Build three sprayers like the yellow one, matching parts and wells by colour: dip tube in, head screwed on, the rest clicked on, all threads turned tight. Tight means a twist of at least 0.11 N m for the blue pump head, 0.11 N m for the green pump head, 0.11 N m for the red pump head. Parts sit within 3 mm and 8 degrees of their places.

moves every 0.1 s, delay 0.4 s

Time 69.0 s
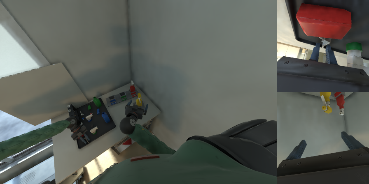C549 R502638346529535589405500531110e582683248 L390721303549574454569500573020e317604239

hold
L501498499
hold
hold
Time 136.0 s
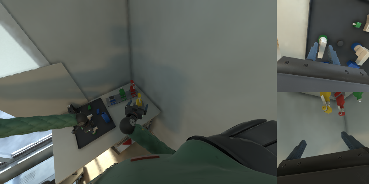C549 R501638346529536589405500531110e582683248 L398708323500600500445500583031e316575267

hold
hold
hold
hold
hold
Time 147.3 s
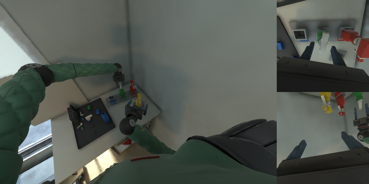C549 R501638345529536589405500531110e580683246 L453673427500600500598500517052e379568336

L500498499500444500500e507504504
L500499499500445500500
L501498499500446500500e506504502
L500498499500445500500
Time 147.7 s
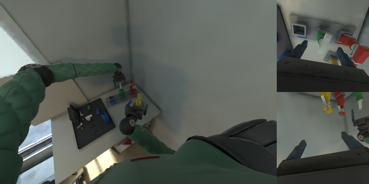C549 R501638345529536589405500531110e581683246 L453673427500600500589500545094e379568336

L500498499500445500500e506503502
L500499498500444500500
L500498499500445500500e506503503
L500499498500445500500
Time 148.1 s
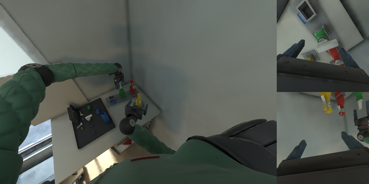C549 R501638345529536589405500531110e580683246 L453673427500600500531500595108e379568336

L500498499500445500460e506504503
L500498499500444500460
L500498499500444500460e506503502
L500499498500444500460
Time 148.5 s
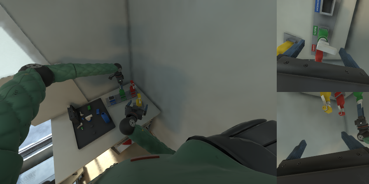C549 R501638345529536589405500531110e581683246 L453673427500600500455500589108e379568336

L500497499500447500460e506503502
L500499498500466500460
L500498499500490500460
L500499498500520500476
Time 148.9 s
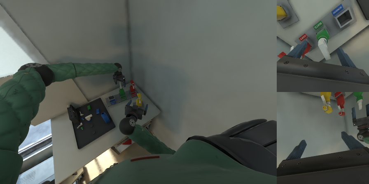C549 R501638345529536589405500531110e580683246 L453673427500600500405500532083e380567336

L500498499500542500500e505505502
L500499499500554500500
L500498499500556500500e505504502
L500498499500555500500
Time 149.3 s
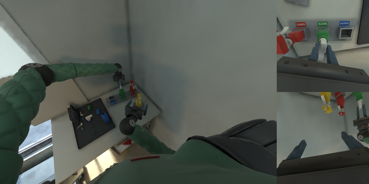C549 R501638345529536589405500531110e581683246 L453674427500600500401500483016e380568337

L500499499500556500500e505504501
L500499499500556500500
L500498498500557500500e505504502
L500499498501556500500
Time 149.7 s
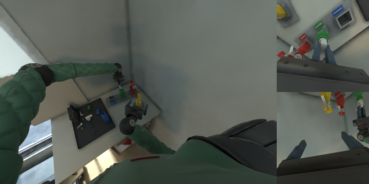C549 R501638345529536589405500531110e580683246 L453673427500600500412500548015e380567337

L500498499501555500500e505505502
L500498499500555500500
L500499499500556501500e507504502
L500500498500555501500
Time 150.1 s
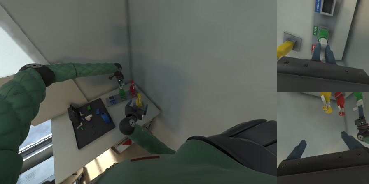C549 R501638345529536589405500531110e580683246 L453673427500600500473500596015e380568336

L500498499500555500500e506504503
L500499499500555500500
L499498499500552500500e505504502
L500498499501533500500
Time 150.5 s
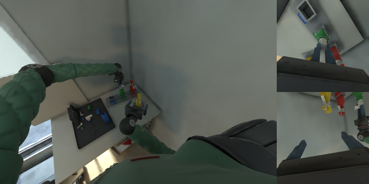C549 R501638345529536589405500531110e581683246 L453674427500600500549500587015e379568336

L500498499501514500500
hold
L500498499
L500498499500500500537
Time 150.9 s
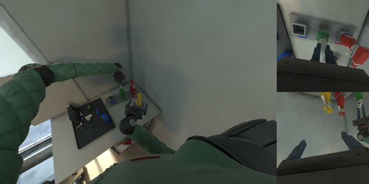C549 R501637345529536589405500531110e580683247 L453673427500600499595500530015e379568336

hold
hold
hold
hold
hold
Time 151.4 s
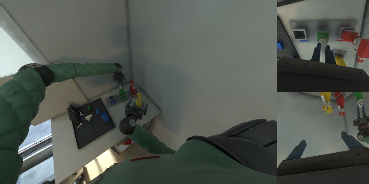C549 R501637345529536589405500531110e580683247 L453673427500600500598500518015e379568336

L500499498500497500540
L500499498500478500540
L500498499500458501535e506504502
L500498499500447501500
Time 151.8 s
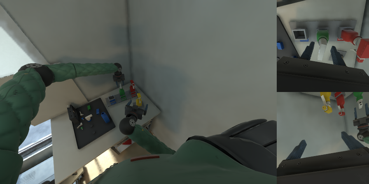C549 R501637345529536589405500531110e580683246 L453673427500600500598500518052e379568336

L500498499500444500500e506502502
L500499498500444500500
L500498499500445500500e506503502
L501499498500444500500
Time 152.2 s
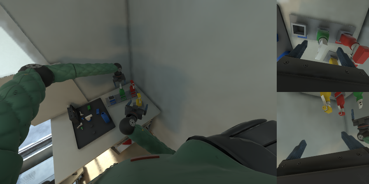C549 R501637345529536589405500531110e580683247 L453673427500600500589500545098e379568336

L500498499501444500500e505503503
L500499499500443500500
L500498499500445500500e506504503
L500498499500444500500
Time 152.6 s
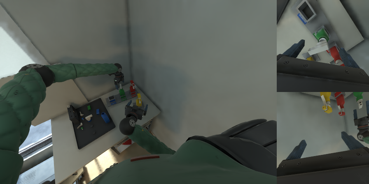C549 R501638345529536589405500531110e581683246 L453674427500600500532500595108e380568336

L500498499500445500460e506503502
L500499498500444500460
L500497499500445500460e506503502
L500499498500445500460
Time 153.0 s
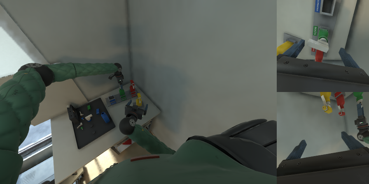C549 R501637345529536589405500531110e580683247 L453673427500600500455500589108e379567337

L500498499500447500460e506504503
L500499499500466500460
L500498499500490500460
L500498499500519500460
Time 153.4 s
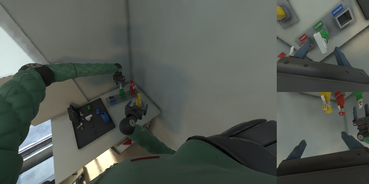C549 R501638345529536589405500531110e581683246 L453674427500600500405500532068e380568337

L500499498500542500478e505505501
L500499499500554500500
L500499499500556500500e505505501
L500499498500556500500
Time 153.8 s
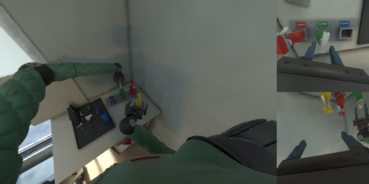C549 R501637345529536589405500531110e580683247 L453673427500600500401500484032e380567337

L500499498500555500500e505504502
L500499499500555500500
L500499499500556500500e506505502
L500499499500557500500
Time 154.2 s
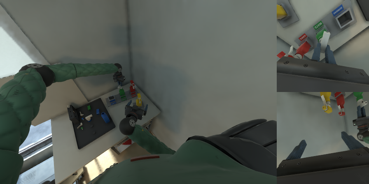C549 R501638345529536589405500531110e581683246 L453674427500600500412500548015e380568337

L500499499500557500500e505504501
L500499499501555500500
L500499498501555500500e505504502
L500499499501556501500
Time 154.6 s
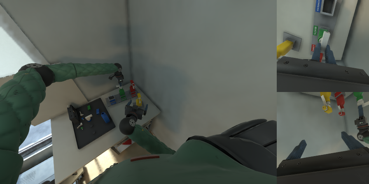C549 R501638345529536589405500531110e580683246 L453674427500600500471500596015e380568336

L500499499500556501500e506504502
L500499499500556500500
L499498499500552500537e504505501
L500498499500534500500
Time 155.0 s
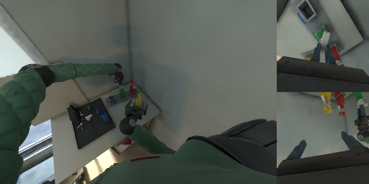C549 R501638345529536589405500531110e580683246 L453674427501600500548500588015e379568336

L500498499501514500500
hold
hold
hold
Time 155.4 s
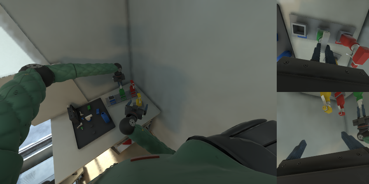C549 R501637345529536589405500531110e580683247 L453673427500600500596500530015e379568336

L500499499500496500540
L500499499500478500540e507504503
L500499498500458500535
L500498498500447500500e506504503
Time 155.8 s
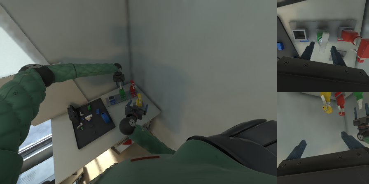C549 R501638345529536589405500531110e580683246 L453674427500600500598500517052e379569336

L500499498500445500500
L500498499500444500500e507504504
L500498499500444500500
L500498499500444500500e506504502
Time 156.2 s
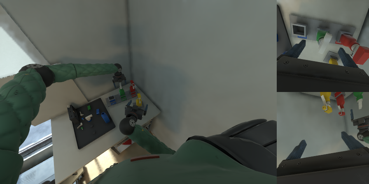C549 R501638345529536589405500531110e581683246 L453674427500600500589500545108e379569336

L500498499500444500500
L500498499500445500500e506503502
L501499498500444500500
L501498499500444500500e506504503
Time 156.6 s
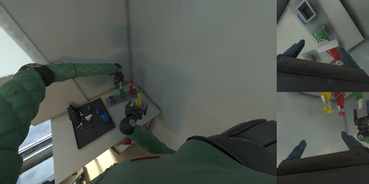C549 R501637345529536589405500531110e580683247 L453674427500600500532500595108e379568336

L500498499500445500460
L500498499500444500460e505503502
L500498499500444500460
L500498499500445500460e506503502
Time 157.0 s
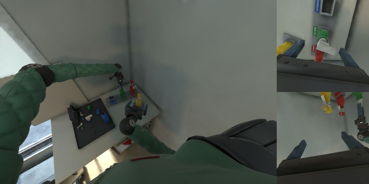C549 R501638345529536589405500531110e581683246 L453674427500600500455500589108e380568336

L500498498500448500460
L500498499500466500460
L500499498500489500460
L500499499500520500470e505503501
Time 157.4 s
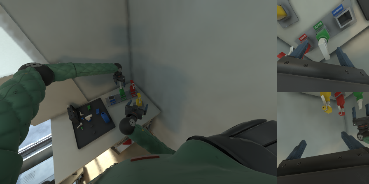C549 R501637345529536589405500531110e580683247 L453673427500600500405500531076e380567337

L500498499500543500500
L500499499500554500500e505504501
L500499499501555500500
L500499499501556500495e505504502
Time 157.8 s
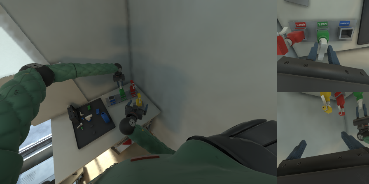C549 R501638345529536589405500531110e580683246 L453674427500600500401500483022e380568337

L500499498500556500500
L500499499500556500500e506505502
L500499499500556500500
L500499499500557500500e505505501
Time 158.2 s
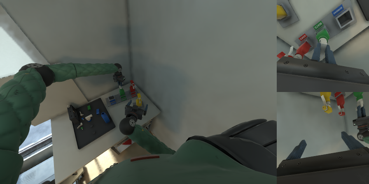C549 R501638345529536589405500531110e580683246 L453674427500600500413500549015e380568337

L500499498501555500500
L500499498501557500500e505504503
L500499499501557500500
L500499499500557500500e506504502
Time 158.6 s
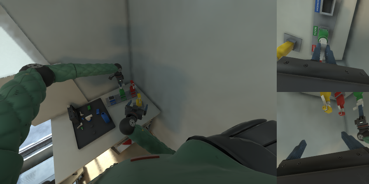C549 R501638345529536589405500531110e581683246 L453674427500600499474501597015e380569337

L500499499500554500500
L500499499501547500500
L500499499501535500500e505505502
L500499499500520500500
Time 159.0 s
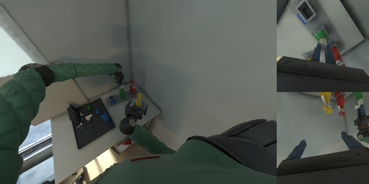C549 R501637345529536589405500531110e580683247 L453673427500600500551500586015e380568337

hold
hold
hold
L500499499501507500500
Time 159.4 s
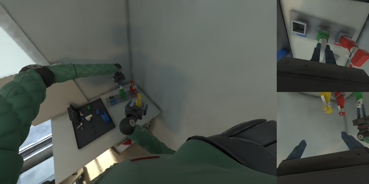C549 R501638345529536589405500531110e580683246 L453674427500600500591500541016e379569336

L500499499501510500500
L500499499500512500500
L500499499500512500500
L500499499500509500500
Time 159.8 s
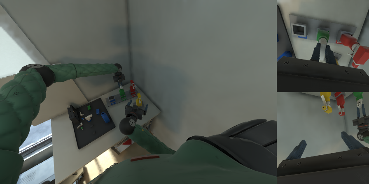C549 R501638345529536589405500531110e580683247 L453674427500600500593500536017e380569337

hold
hold
L500499499500505500521
hold
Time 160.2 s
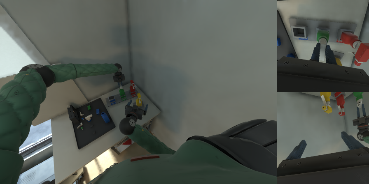C549 R501638345529536589405500531110e580683247 L453674427500600500596500527018e380569337

hold
hold
L500495498501500500500
L498482497500497501500
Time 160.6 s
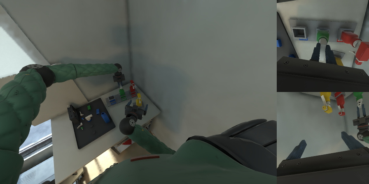C549 R501638345529536589405500531110e580683247 L453674427500600500597500524023e380569337

L494468495500493501500e495484500
L484464489499487502500e487479496
L473472482499483503462e479482490
L460484475499479503500e471488484
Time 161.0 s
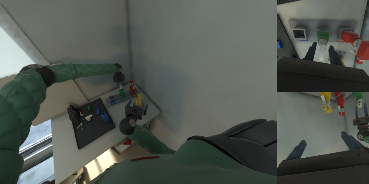C549 R501638345529536589405500531110e580683246 L453674427500600500598500522039e379569336

L454494472499478503500e468493480
L450503469498476504500e469498479
L453508470498477504500e474502482
Re496503506 L454512471499477505500e474503480
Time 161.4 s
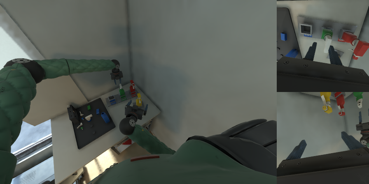C549 R501638345529536589405500531110e580683246 L447662423497600499593503537039e372560334

L454514471500477505500e475505479
L454515471500477505500e477505480
L455518470500477505500e477508478
L455519471500477505500e479510479
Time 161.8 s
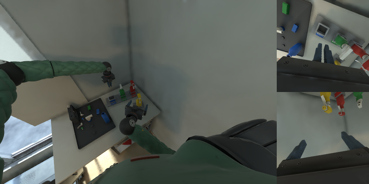C549 R501638345529535589405500531110e581683247 L428663412493600496576508565000e358556325

L457518473501478505500e481508480
L456522473501477506500e483510481
L457521473501477506500e484510481
L457522472502477506500e484511480
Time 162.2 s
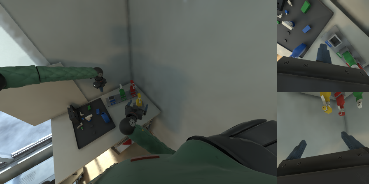C549 R501638345529536589405500531110e581683247 L408670401488599493550512586000e347557315

L457524472502478506500e485512480
L458525473502478506500e488513483
L458525474502477506500e489514483
L459526474503478507500e491516485
